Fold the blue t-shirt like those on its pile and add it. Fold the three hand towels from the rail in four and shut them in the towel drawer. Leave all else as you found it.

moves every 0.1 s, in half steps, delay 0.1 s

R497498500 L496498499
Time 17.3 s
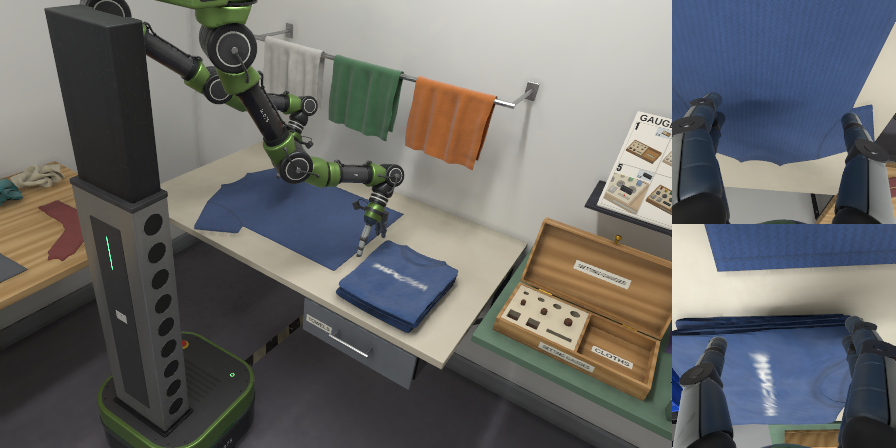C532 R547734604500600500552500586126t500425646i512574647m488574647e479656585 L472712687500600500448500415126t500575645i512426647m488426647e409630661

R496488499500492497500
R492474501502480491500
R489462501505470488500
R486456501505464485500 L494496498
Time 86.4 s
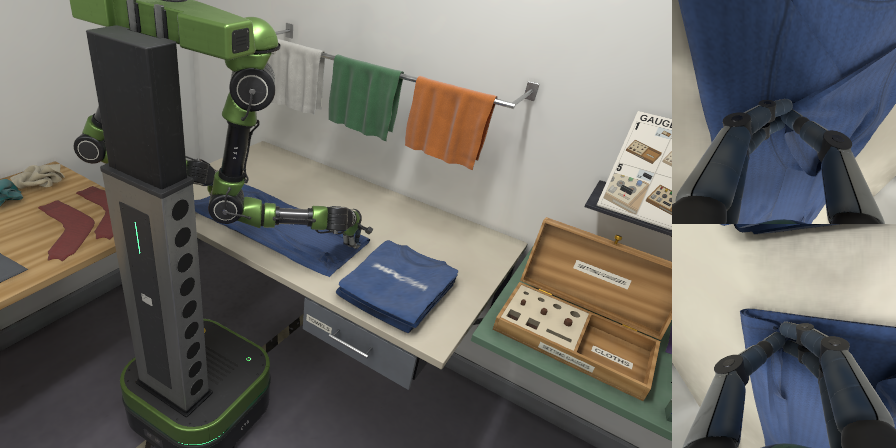C532 R536752630523591535458542419000t500493645i512504647m488505647e431695586 L412751673516596525548471583000t500505645i512500646m488495647e310685646

hold
R500500500
R503502500
hold
R501500498
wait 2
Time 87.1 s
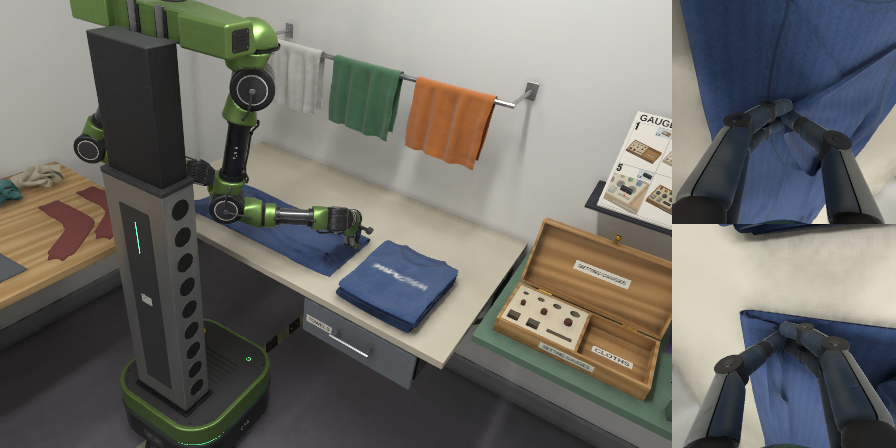C532 R537752630523591534458541419000t500493645i512504647m488505647e432695586 L412751673516596525548471583000t500505645i512500646m488495647e310685646

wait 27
R500498500 L498498499m500514494
R498496499t500509495i500494496m500493496 L498496499t500492495i500503497m500507496
R498492499t500495499i500508499m500507499 L498494499t500507499i500488500m500493499
R497492497t500484500i500518500m500517499 L498492499t500518501i500481501m500484500
R498490496t500481501i500520501m500519500 L498490496t500520501m500481500
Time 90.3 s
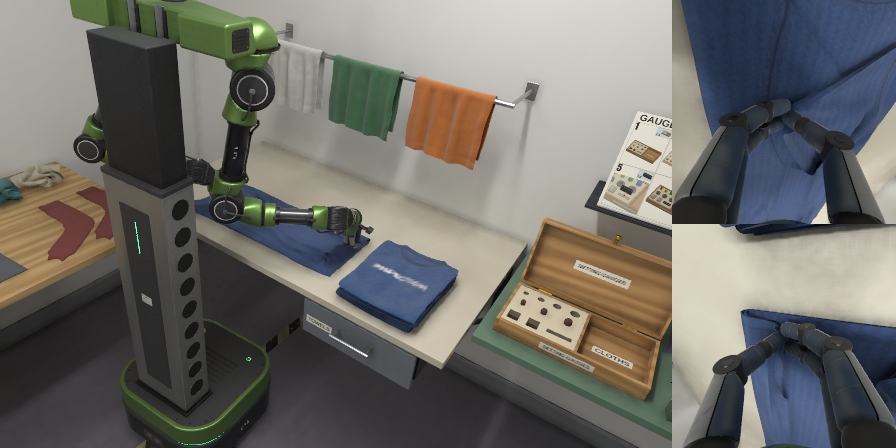C532 R537752630523591535458542419000t500491644i512507646m488508646e432695586 L412751673516596525548471583000t500507644i512496645m488493646e310685646

R498488496i500515501 L498488496i500484501
R498484496t500494500i500507500m500507500 L497484495t500506500
R497480495i500502500m500502500 L497480495m500497500
R495472493 L495472493
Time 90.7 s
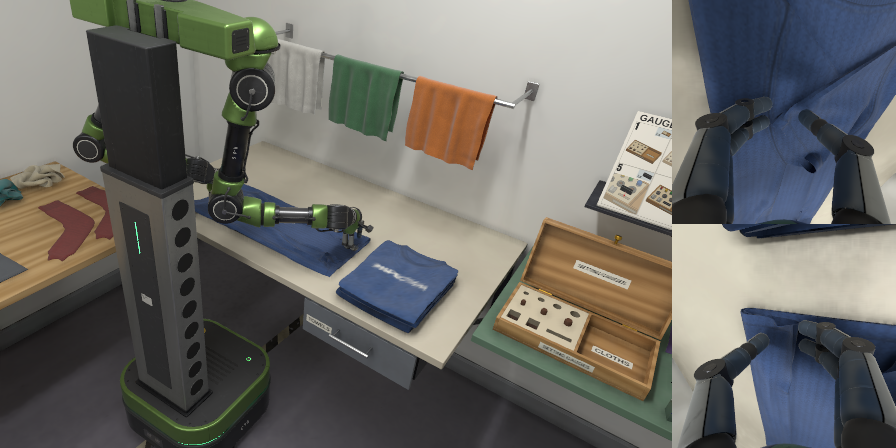C532 R536750629524591534458542419033t500475646i512524647m488524647e431695586 L411749673516596525548471583031t500525645i512478646m488476646e309684647

R494466492 L495466493
R495472493 L495472493
hold
hold
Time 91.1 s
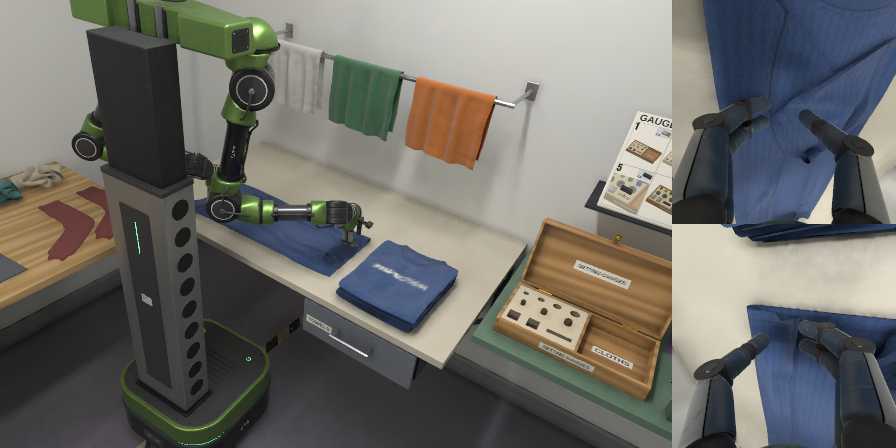C532 R536745628524591534458542419032t500475645i512524647m488524647e430695586 L411744672516596525548471583032t500525645i512476646m488476646e308684648

hold
R500498500
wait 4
L503500500
hold
hold
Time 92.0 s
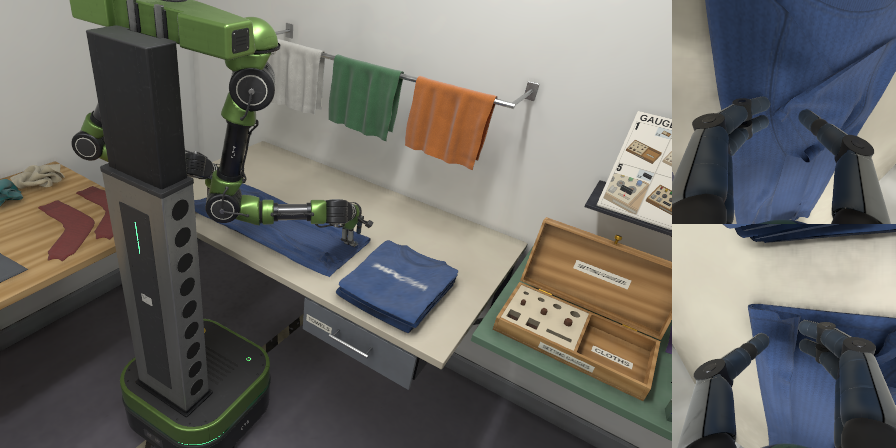C532 R536745628523591534458541419032t500475645i512524647m488524647e430695586 L411744672516596525548471583032t500525645i512476646m488476646e308684649

hold
R500500500500498500500 L507498495494496495500
L515498492488492490500
R500498503498494499500 L529496485482484482500
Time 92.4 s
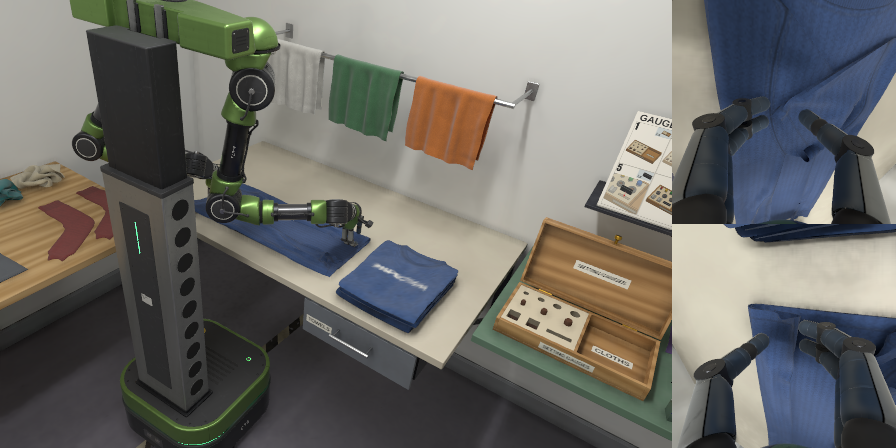C532 R536745628523591535458541419032t500475645i512524647m488524647e430695586 L411744672517596523547471583032t500525645i512476646m488476646e308684648

R502498504497494500500 L540496481476478476500
R503498505497492500500 L547494480472474471500
R503498505497492500500 L550492479469472468500
R502498507497492500500 L550490479469472468500
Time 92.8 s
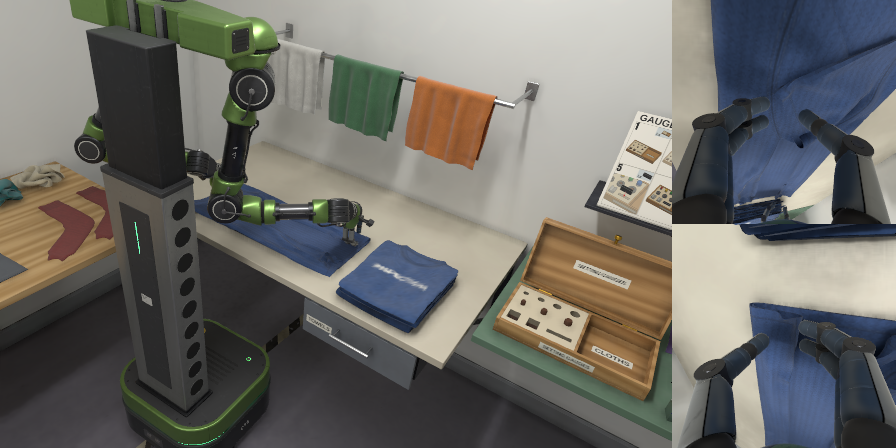C532 R536745629522591534461540417032t500475645i512524647m488524647e431695586 L418743669527595514533477592032t500525645i512476646m488476646e311685647

R500496506497492500500 L551486481469472468500
R500496506497492500500 L550484482468472470500
R500496506496492502500 L550482485468470470500
R502498504496492502500 L550480488468470470500
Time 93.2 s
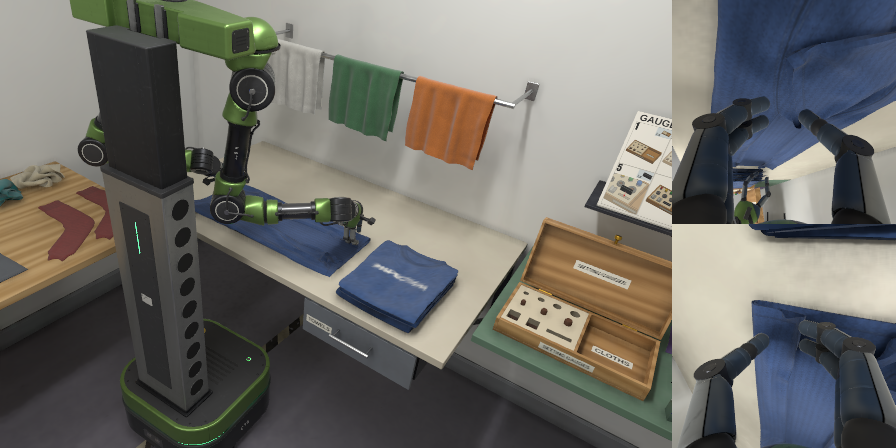C532 R536744630521592534465539415032t500475645i512524647m488524647e433695586 L426741665542591503516490598032t500525645i512476646m488476646e314687645

R502498504496492502500 L552480489469470471500
R502498504497492500500 L550478491469470471500
R502496504497494500500 L549476492469468471500
R500496506497494500500 L546476495469468471500
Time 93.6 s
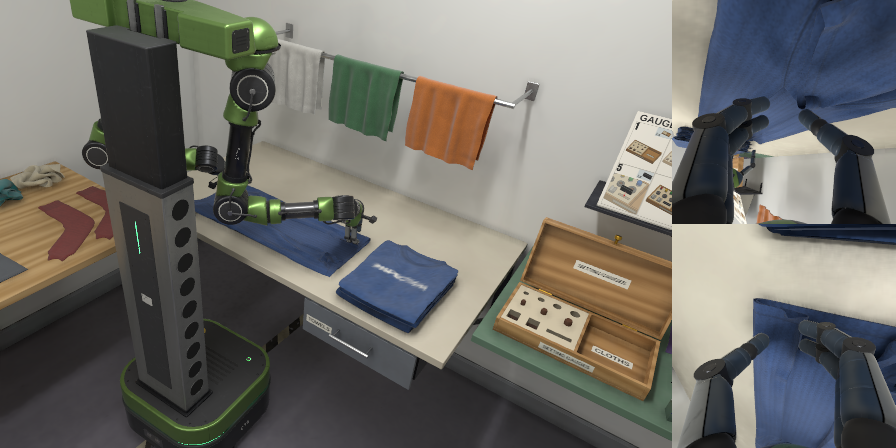C532 R536744631519593532468537413032t500475645i512524647m488524647e435696586 L435738663556583496499506600032t500525645i512476646m488476646e317688644

R500496506497492500500 L545474497468468473500
R500496506497492500500 L545474499470468474500
R502496504496492502500 L547472501470468474500
R502498504496492502500 L544472504470466474500
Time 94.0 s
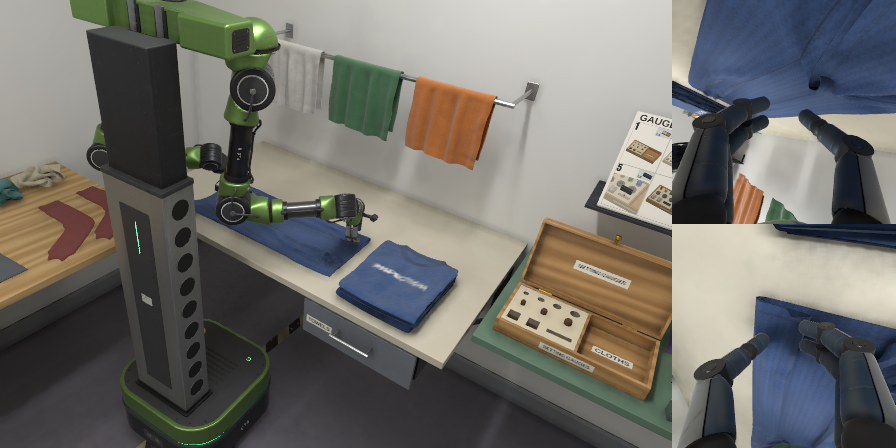C532 R537744632517593532472535411032t500475645i512524647m488524647e436696586 L442734663569572494483524596032t500525645i512476646m488476646e321690643

R502498504496492502500 L543472505470466474500
R502498504497494500500 L542472507470466474500
R502496504497494500500 L539472507468466475500
R500496503497494500500 L536472510468466475500
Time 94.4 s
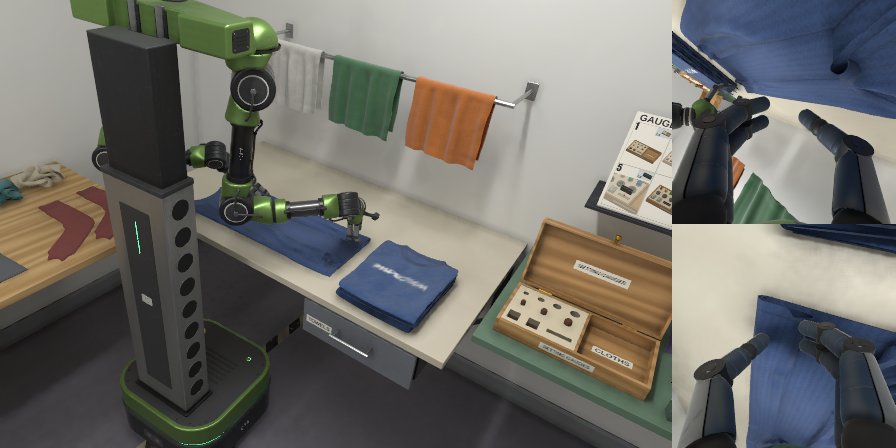C532 R537743633515594530475533409032t500475645i512524647m488524647e439696586 L450729664579561497471542586032t500525645i512476646m488476646e324691643

R500496503494492500500 L535472512468466475500
R500496503494492500500 L535474514468466475500
R502496504496492502500 L534474516470466477500
R500496503496492502500 L531474516469464478500
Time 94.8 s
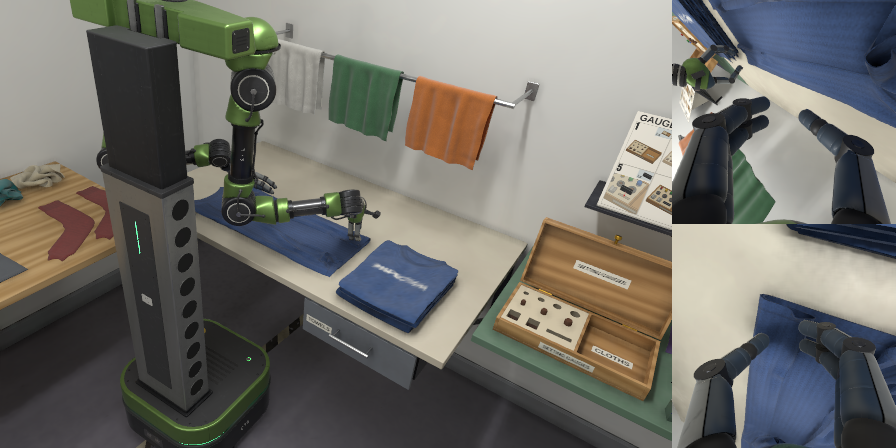C532 R537743633514595528479531407032t500475645i512524647m488524647e440697586 L456725666587550502463561570032t500525645i512476646m488476646e328693642

R502496504 L527476518469464478500
R500496503497494500500 L527478518469464478500
R500494503497492500500 L526478519469464478500
R500494503496492502500 L523480520467464480500
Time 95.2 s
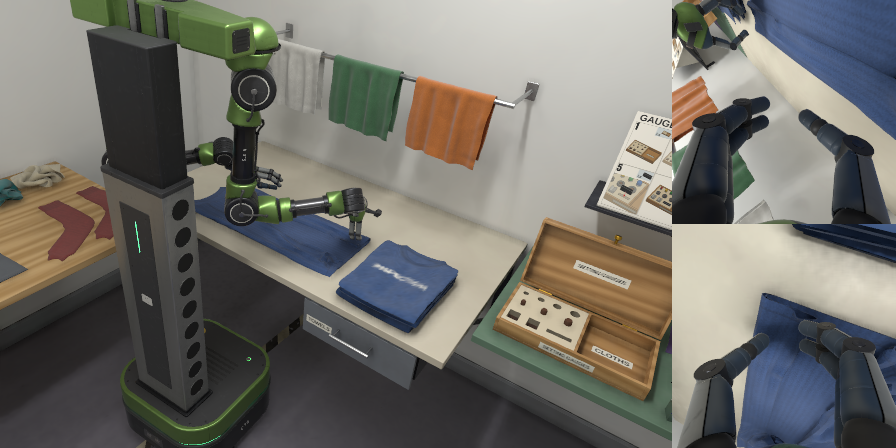C532 R538743634512595527482529406032t500475645i512524647m488524647e442697587 L461721669591540512459576551032t500525645i512476646m488476646e332694642

R500496503494492500500 L520482523467464480500
R500496503494494500500 L519484521469464481500
R500496503496494499500 L517486523469464481500
R500494503497494500500 L516488522469462481500
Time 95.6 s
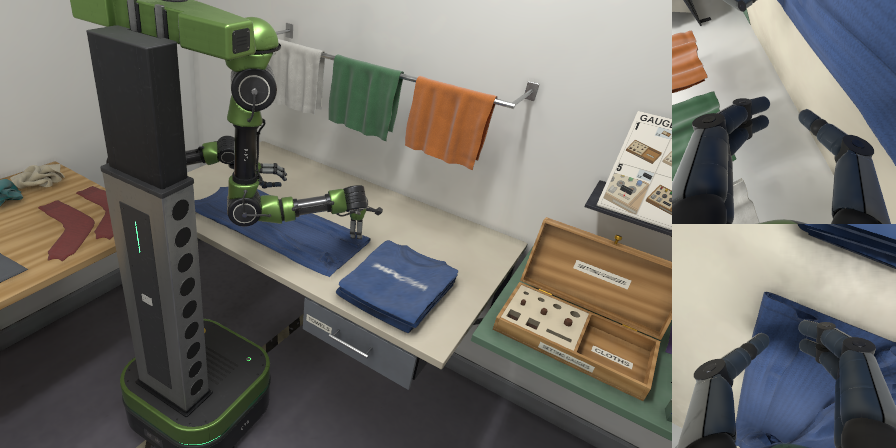C532 R538742634511596525485526405032t500475645i512524647m488524647e444697587 L464718673591534524460587528032t500525645i512476646m488476646e335695643

R500494503496492502500 L513488522468462483500
R500494503496492502500 L510492522468462483500
R500496503496492502500 L509494521466464484500
R500496503496494502500 L507496519468464485500
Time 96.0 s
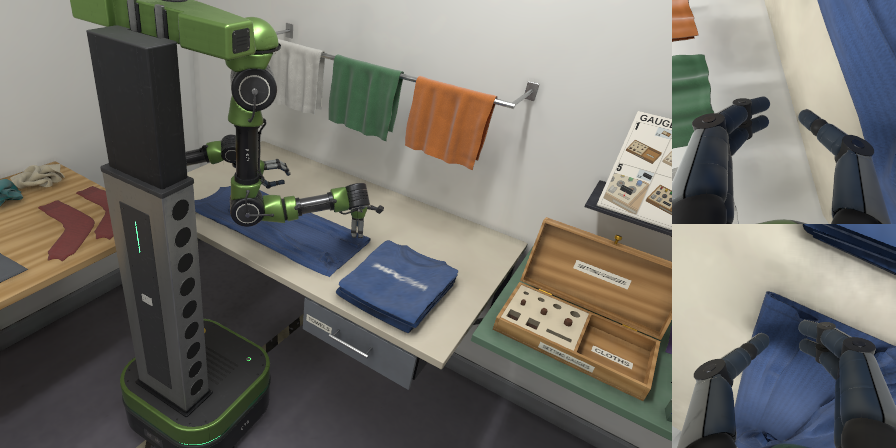C532 R538741635509597523489524404032t500475645i512524647m488524647e446697587 L467716677588530537466594504032t500525645i512476646m488476646e339696643

R500494503496494502500 L506498518468462485500
R502494501494494500500 L504500517468462485500
R500494500494494500500 L504502517468462485500
R500494500497494500500 L503504515466462487500
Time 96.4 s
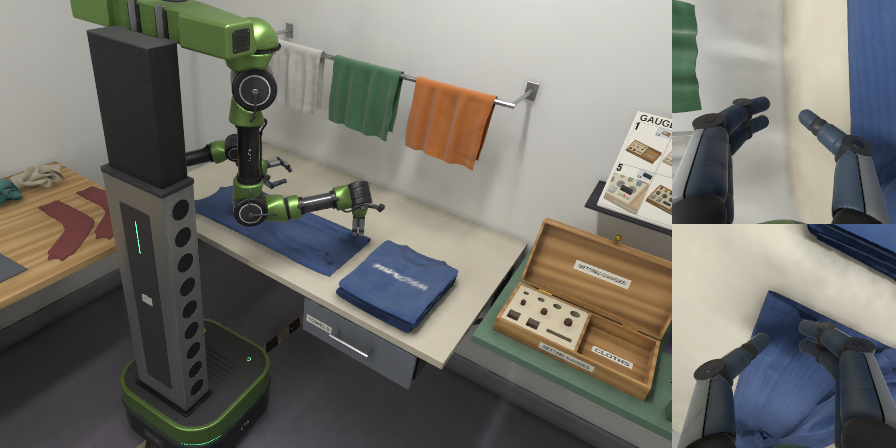C532 R538741635508597521492521403032t500475645i512524647m488524647e448697588 L468716680581531549475595481032t500525645i512476646m488476646e342696643

R499494502497494500500 L501506514466462487500
R500494503496492502500 L498508511466462487500
R500494503494492500500 L498510509465462488500
R502494501494492500500 L496512507465462488500
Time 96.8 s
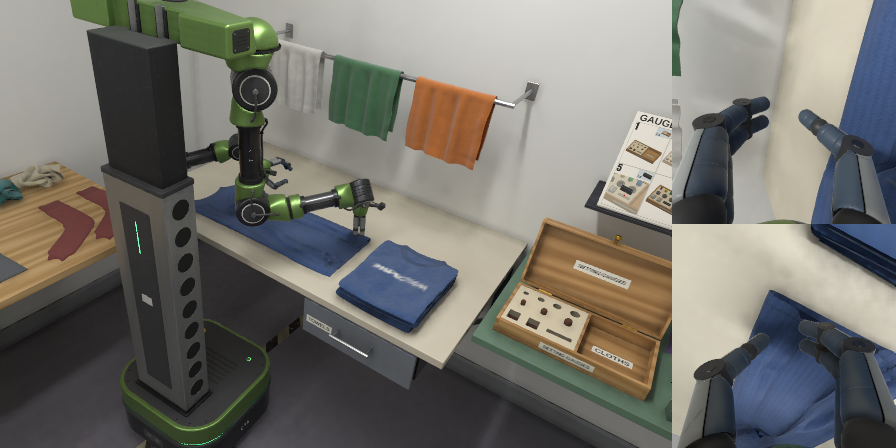C532 R539740636507598519496519402032t500475645i512524647m488524647e450697588 L468717683572536559488591460032t500525645i512476646m488476646e345697644

R500494500 L495512506467462490500
R500494500496494502500 L495514503465462491500
R499492502496494502500 L494516500465462491500
R499492502496494502500 L494518498465462491500
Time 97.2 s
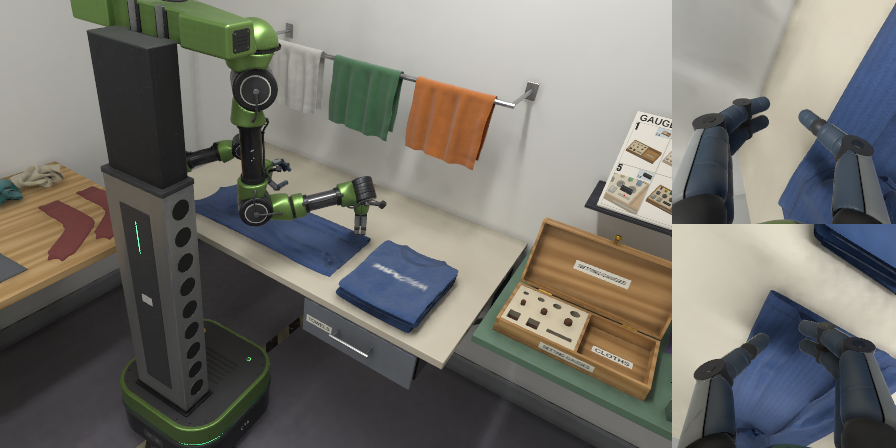C532 R539740636506598517499517401032t500475645i512524647m488524647e452697588 L467720684561544566503582442032t500525645i512476646m488476646e348697644

R499492502494494500500 L493518496465462491500
R500492500494494500500 L492518493464462493500
R502492501494494500500 L492518491464462493500
R500494500496494502500 L492520488464464496500
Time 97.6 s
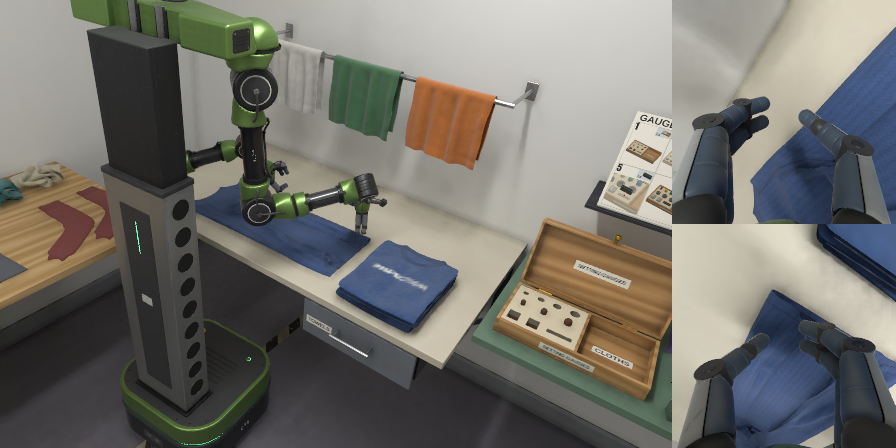C532 R539739636505599514502514401032t500475645i512524647m488524647e454697589 L466723684549555568520568430032t500525645i512476646m488476646e351697645

R500494500496494502500 L492522485464464496500
R500494500496494502500 L492522482464464496500
R500492500494492500500 L491520479464462496500
R500492500 L492520475463462497500
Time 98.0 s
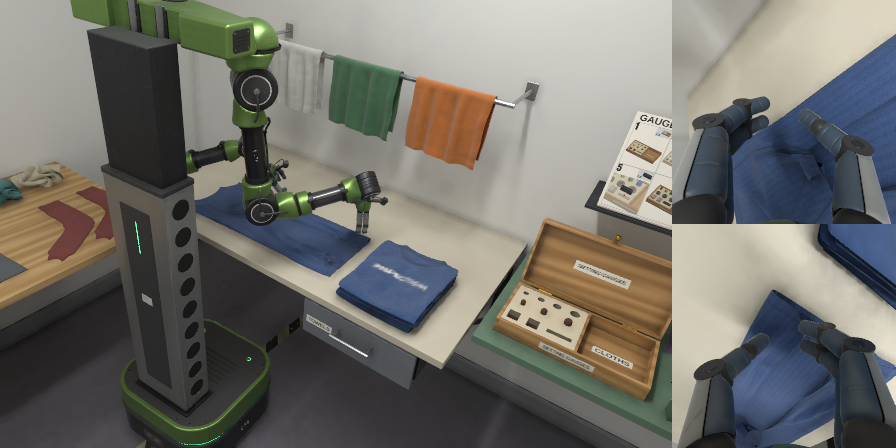C532 R540738636503599512506512401032t500475645i512524647m488524647e456697590 L465727681537567564536553424032t500525645i512476646m488476646e354697645

R500492500494494500500 L492520472463462497500
R500492500494494500500 L494520471462464499500
R500492500494494500500 L493520468462464499500
R500492500496494502500 L495518466463464500500
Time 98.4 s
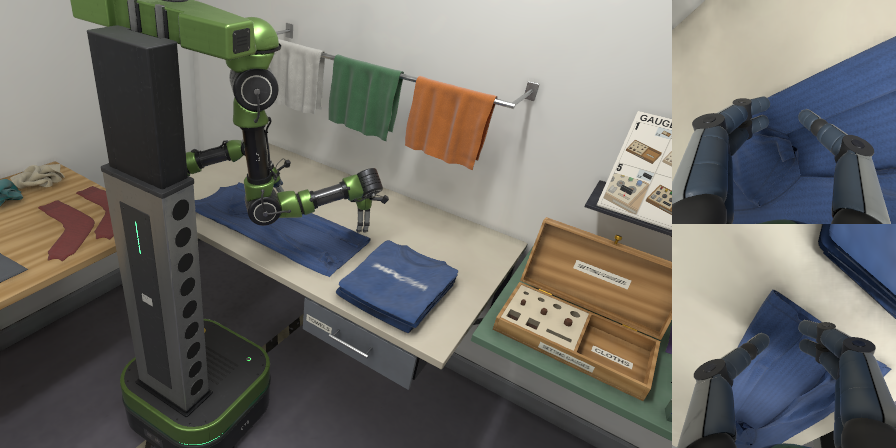C532 R540737636503600509509509401032t500475645i512524647m488524647e458697590 L464731677525579556553537424032t500525645i512476646m488476646e356697645

R500492500496494502500 L494516464463464500500
R500490500496494502500 L494514461462464501500
R502490501494494500500 L496514459462464501500
R500490500494494500500 L497512458462464501500
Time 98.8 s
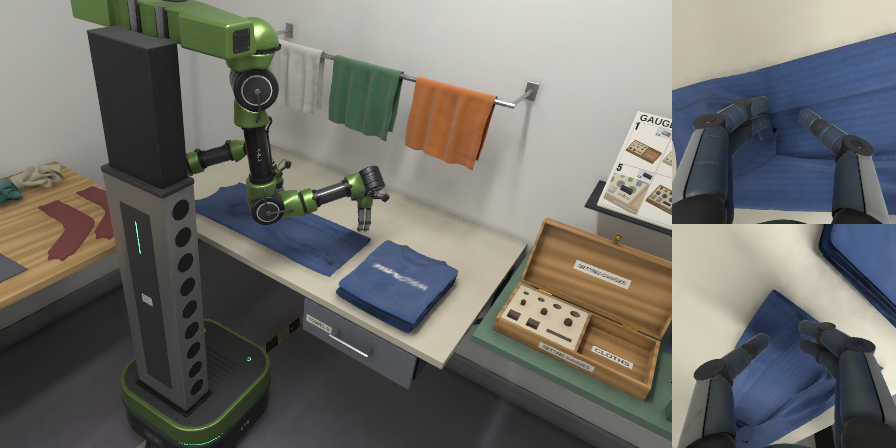C532 R540736636502600507512506401032t500475645i512524647m488524647e460697591 L463734671515589543568522430032t500525645i512476646m488476646e359697646

R500492500494494500500 L498510456461464503500
R500492500494494500500 L501508453461466503500
R500490500494494500500 L499506452462466504500
R500490500496494502500 L501502450461466506500
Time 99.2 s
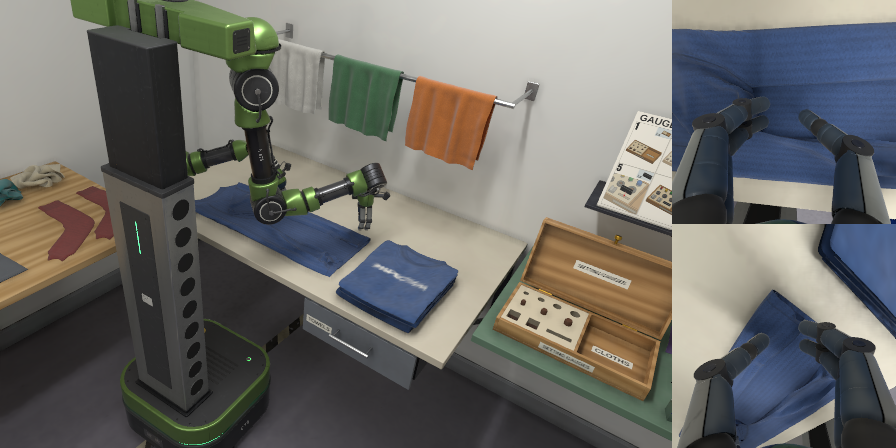C532 R541735636501600503516503401032t500475645i512524647m488524647e462697592 L463736664507597525580510441032t500525645i512476646m488476646e361697646

R500490500496494502500 L501500450461466506500
R500492500496496502500 L501498456466472505500
R499492502496496502500 L502498464473478503500
R497494500497498500500 L501498477482486503500
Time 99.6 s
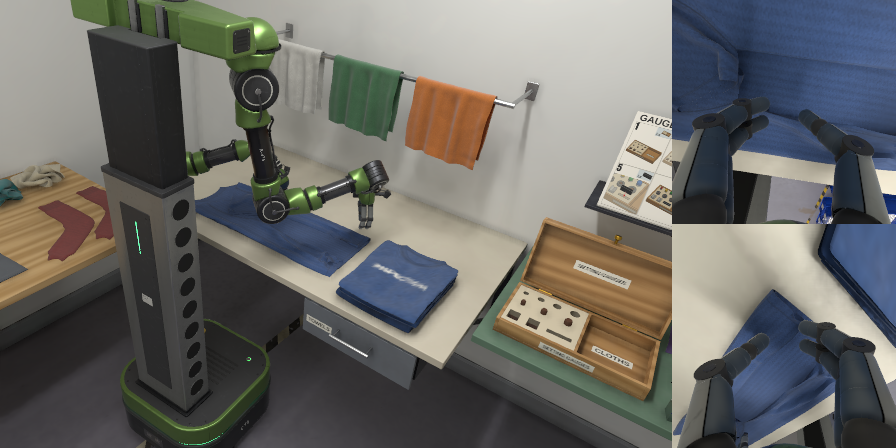C532 R541734636500600501519501402032t500475645i512524647m488524647e464696592 L463736656501600506589502455032t500525645i512476646m488476646e363697647

hold
hold
R498498499 L497498497
hold
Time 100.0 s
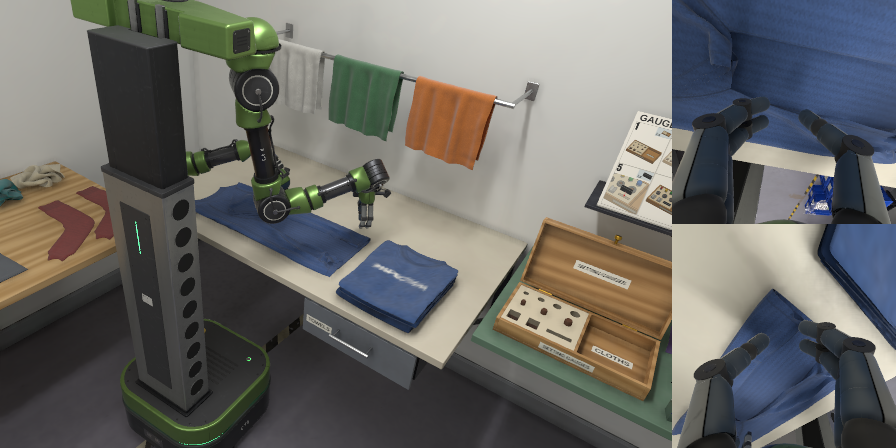C532 R541733636500600500519500402032t500475645i512524647m488524647e464696593 L464736654500600500591500459032t500525645i512476646m488476646e364697647

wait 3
R496496499
L494498500
hold
hold
R497498500
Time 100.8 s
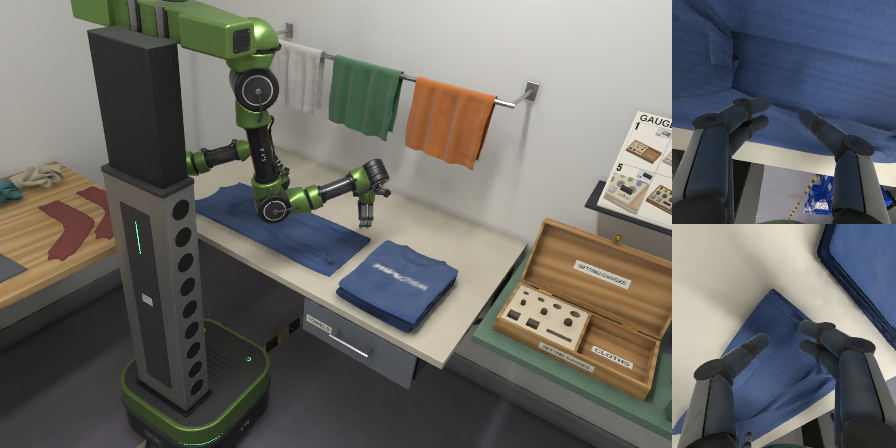C532 R541733636500600500519500402032t500475645i512524647m488524647e464696593 L463736654500600500591500459032t500525645i512476646m488476646e364697647

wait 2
R497498500
R496498502
R495498503 B500498500
R493498505 B499497500
R493498505 B499497500
R490498505 B499496500
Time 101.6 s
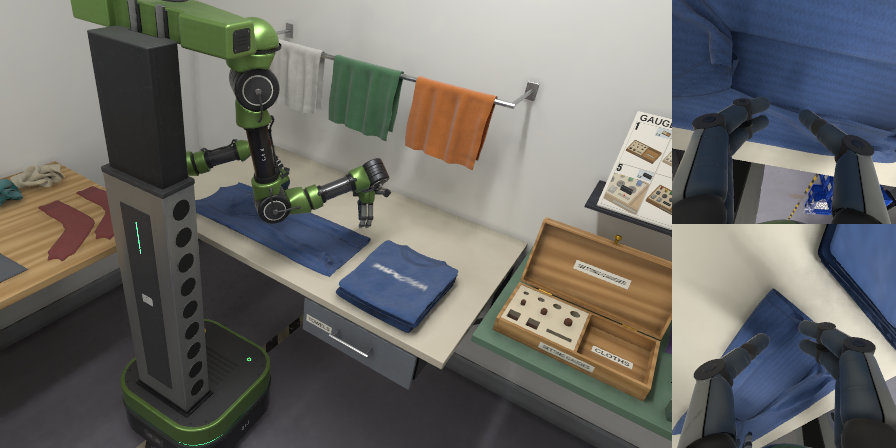C532 R541733637500600500519500402032t500475645i512524647m488524647e465696592 L464736653500600500591500459032t500525645i512476646m488476646e364697646

R488498508 B498495500
R488498511 B498494500
R485498511 B498494500
R484498513 B498493500
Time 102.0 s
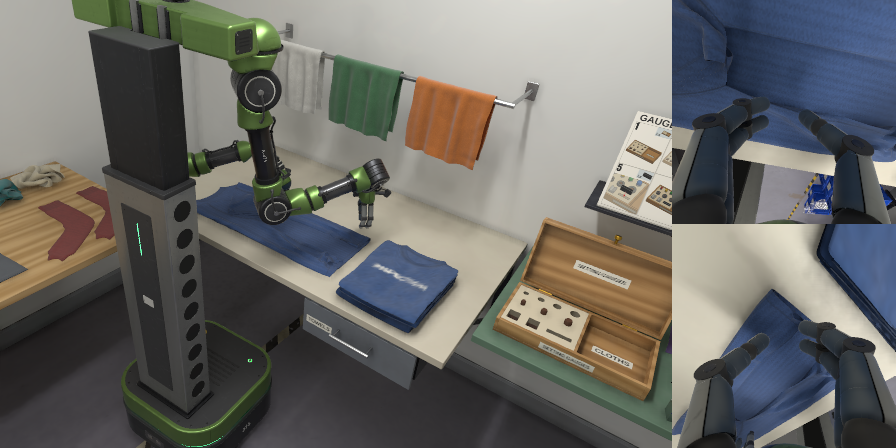C532 R541733636500600500519500402032t500475645i512524647m488524647e465696591 L465736652500600500591500459032t500525645i512476646m488476646e366697645

R484500515 B498492500
R483498517 B498491500
R482498518 B497490500
R479498519 B497490500
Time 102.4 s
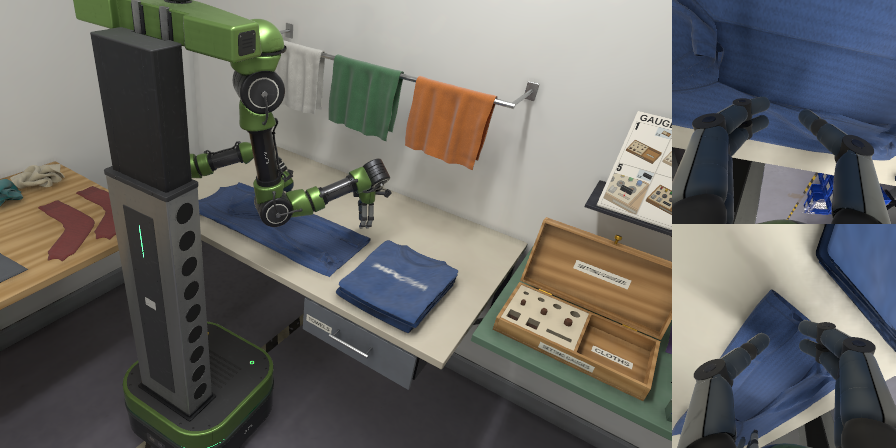C532 R541733636500600500519500402032t500475645i512524647m488524647e467697588 L467736649500600500591500459032t500525645i512476646m488476646e368697642

R477498520 B497489500
R476498522 B497489500
R476498524 B496488500
R473500525 B496488500
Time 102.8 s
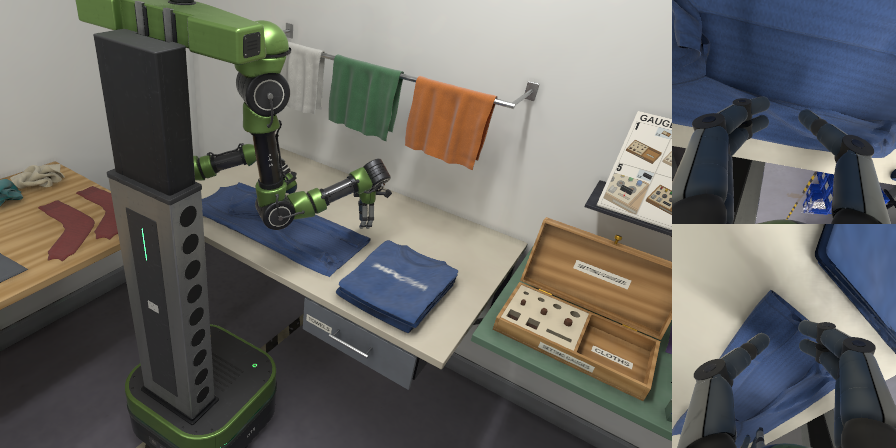C532 R542733636500600500519500402032t500475645i512524647m488524647e468697584 L471736645500600500591500459032t500525645i512476646m488476646e371697639

R473498525 B496487500
R472498526 B496486500
R472498529 B496485500
R471498528 B496485500
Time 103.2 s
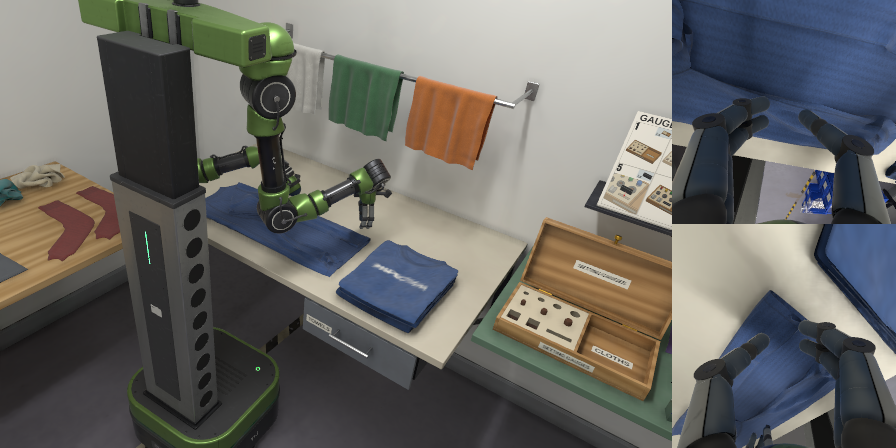C532 R542733636500600500519500402032t500475645i512524647m488524647e470697580 L474736641500600500591500459032t500525645i512476646m488476646e375697634

R470498529 B496485500
R468498531 B496485500
R467498532 B495485500
R467500532 B495484500
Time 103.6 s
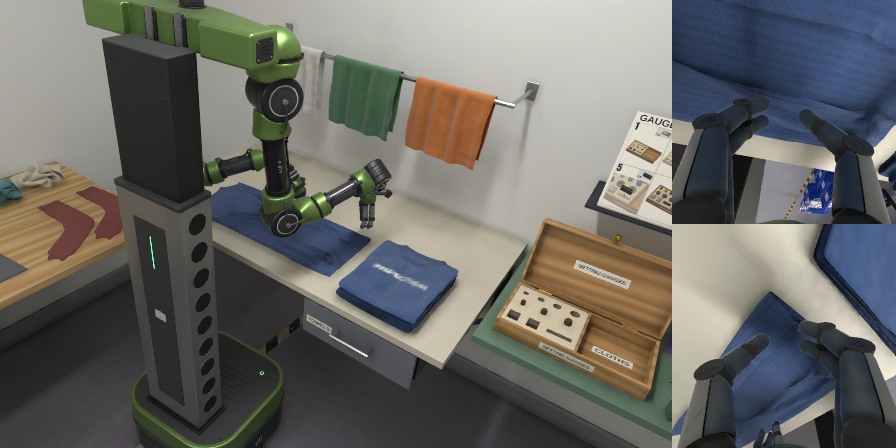C532 R542733636500600500519500402032t500475645i512524647m488524647e474697575 L479736636500600500591500459032t500525645i512476646m488476646e380697629

R467498532 B495484500
R467498532 B496484499
R467498532 B495483499
R466498534 B495483500
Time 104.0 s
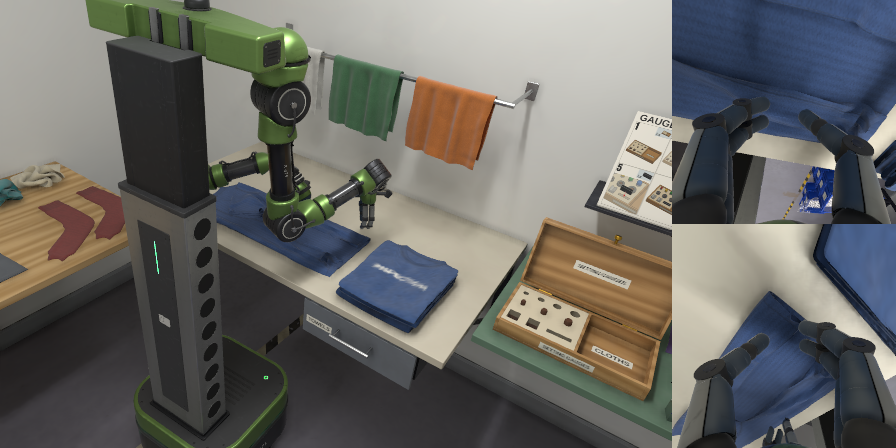C532 R542733635500600500519500402032t500475645i512524647m488524647e477697569 L484736631500600500591500459032t500525645i512476646m488476646e385697624

R467498532 B495483501
R466498534 B495483500
R466498534 B495483500
R466500534 B495484500
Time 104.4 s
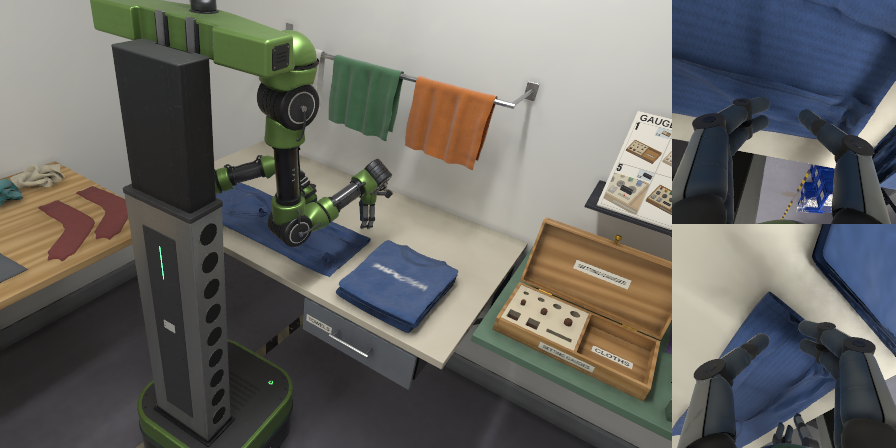C532 R542733635500600500519500402032t500475645i512524647m488524647e482697563 L489736625500600500591500459032t500525645i512476646m488476646e390697618

R466500534 B496483500
R466498534 B496483500
R467498535 B495483500
R468498534 B495484500
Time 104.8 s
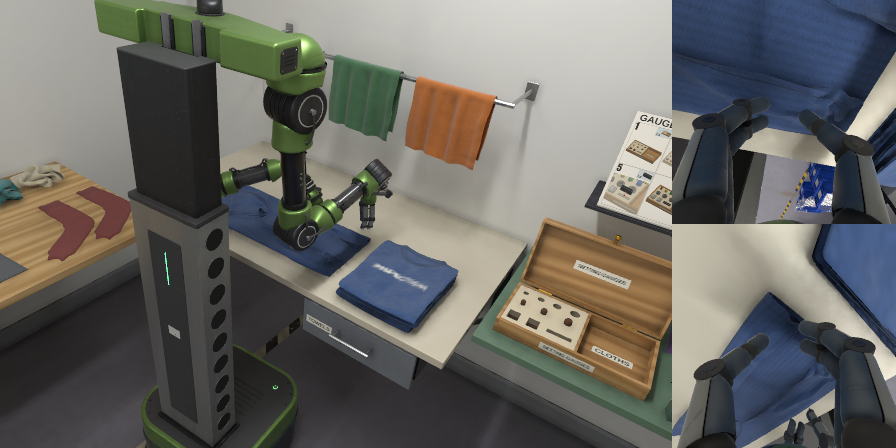C532 R542733635500600500519500402032t500475645i512524647m488524647e487697558 L494736620500600500591500459032t500525645i512476646m488476646e395697613

R467498532 B495484500
R467498532 B495484499
R467498532 B495485499
R468498531 B496485500
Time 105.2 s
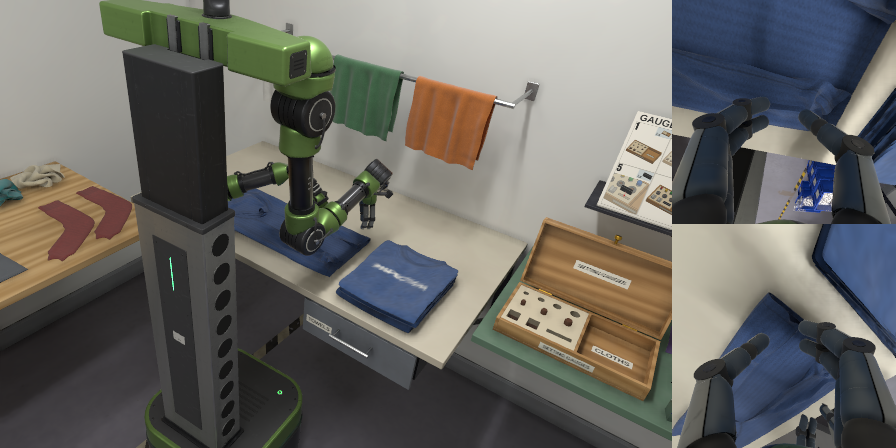C532 R543733635500600500519500402032t500475645i512524647m488524647e492697554 L499736614500600500591500459032t500525645i512476646m488476646e400697607

R470498529 B496485500
R470500529 B496486500
R471500528 B496486500
R472498526 B496486500
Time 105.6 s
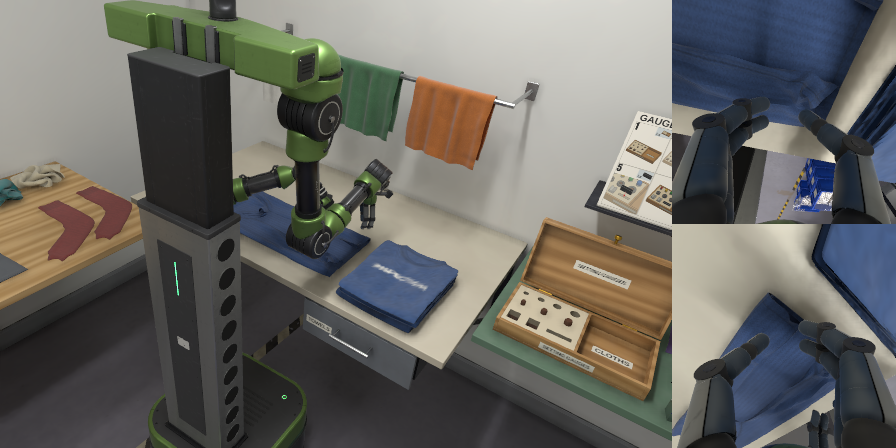C532 R543733635500600500519500402032t500475645i512524647m488524647e496697550 L504736609500600500591500458032t500525645i512476646m488476646e404697603

R472498526 B496487500
R476498524 B496488500
R475498526 B497489500
R476498524 B497489500
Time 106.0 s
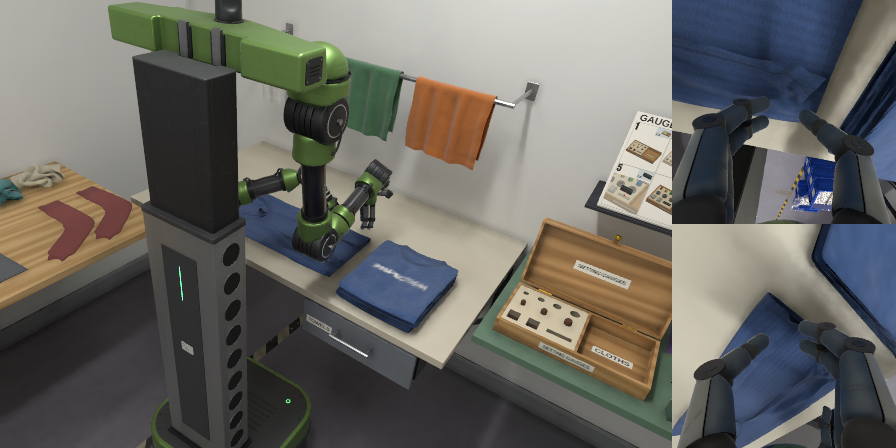C532 R542733635500600500519500402032t500475645i512524647m488524647e501697547 L508736605500600500591500458032t500525645i512476646m488476646e408697598

R476498522 B497490500
R479498519 B497490500
R480498517 B498491500
R481498516 B498491500
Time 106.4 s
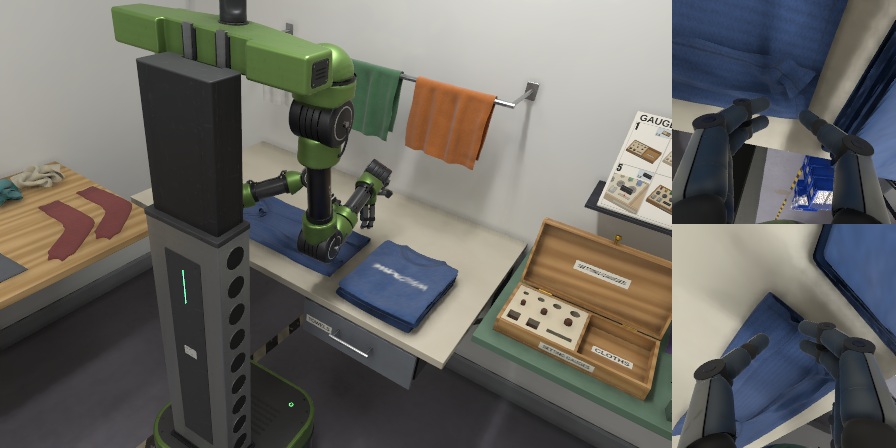C532 R542733635500600500519500402032t500475645i512524647m488524647e504697545 L511736602500600500591500458032t500525645i512476646m488476646e411697595

R484500515 B498492500
R485498514 B498493500
R485498514 B498494500
R487498512 B498495500
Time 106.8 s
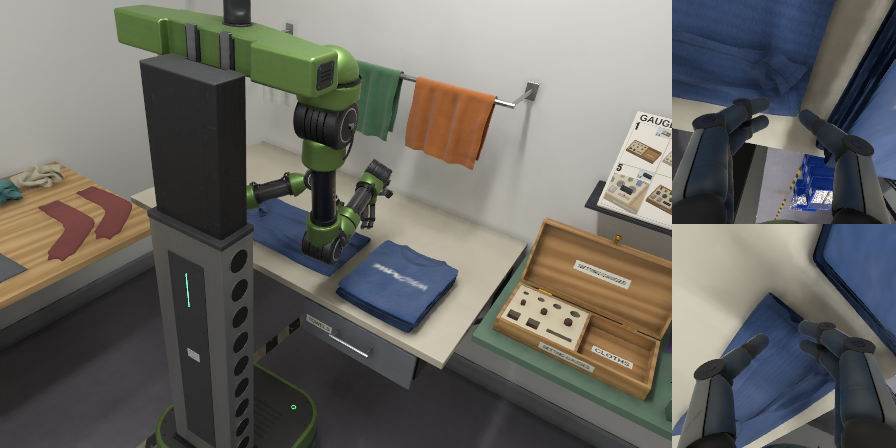C532 R543733635500600500519500402032t500475645i512524647m488524647e507697544 L514736599500600500591500458032t500525645i512476646m488476646e414697592

R489498509 B498496500
R489498506 B499497500
R490498505 B499497500
R493500505
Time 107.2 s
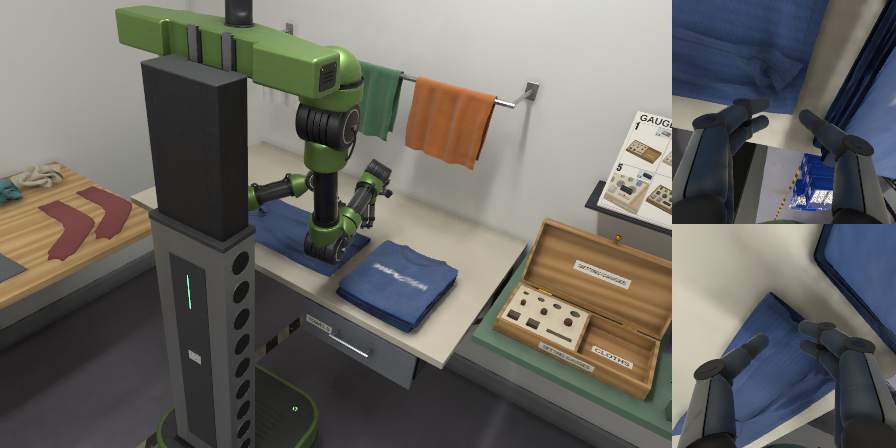C532 R542733636500600500519500402032t500475645i512524647m488524647e508697543 L515736597500600500591500458032t500525645i512476646m488476646e415697591

B500499500
hold
R497498500
hold
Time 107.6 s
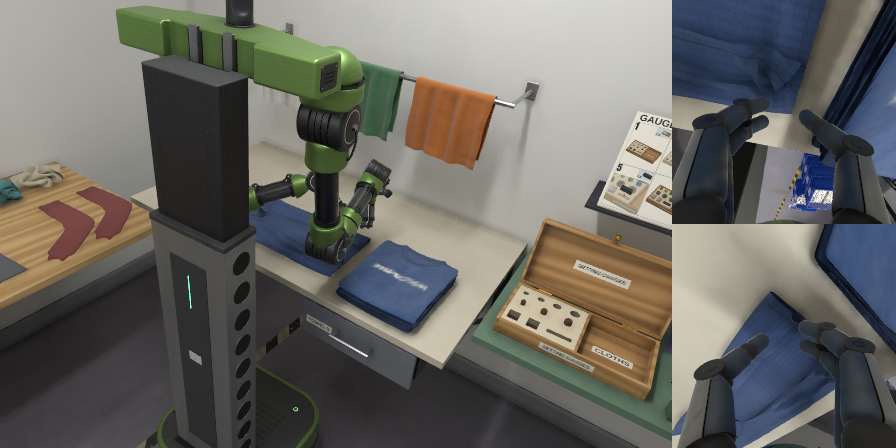C532 R542733636500600500519500402032t500475645i512524647m488524647e509696543 L515736597500600500591500458032t500525645i512476646m488476646e416697590

hold
hold
R498506499500488500500 L498506499
R498514499500476500500 L498512499500502500500
R498522499500466500500 L498518499
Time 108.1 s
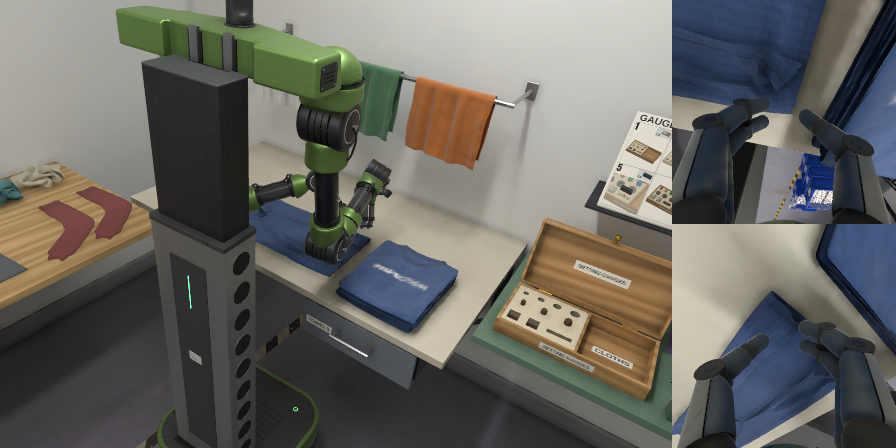C532 R542734636500600500522500402032t500475645i512524647m488524647e509696543 L515736597500600500591500458032t500525645i512476646m488476646e416697590

R498524499500462500500 L498520499
R500524500500460500500 L498520499500502500500
R498524499500460500500 L498520499500504500500
R498524499500460500500 L498520499
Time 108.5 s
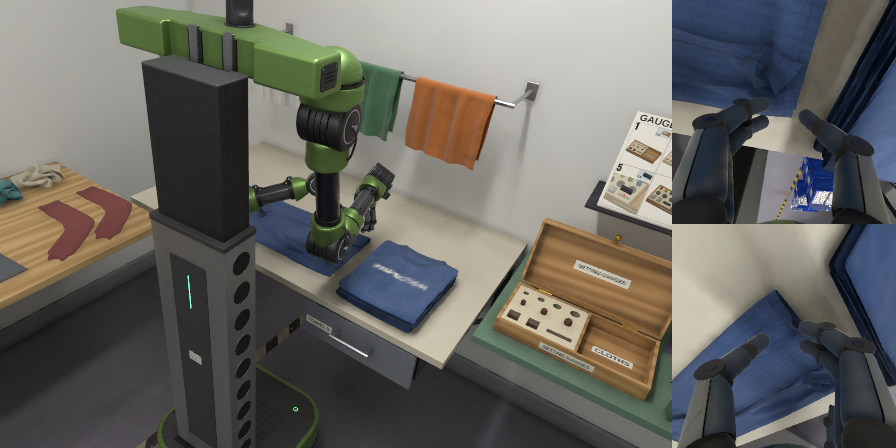C532 R542738636500600500541500409032t500475645i512524647m488524647e510696544 L515739597500600500590500457032t500525645i512476646m488476646e415697590

R498524499500460500500 L498520499
R498526499500460500500 L498520499500502500500
R497524500502460501500 L498520499500502500500
R498524499502460501500 L498520499500504500500
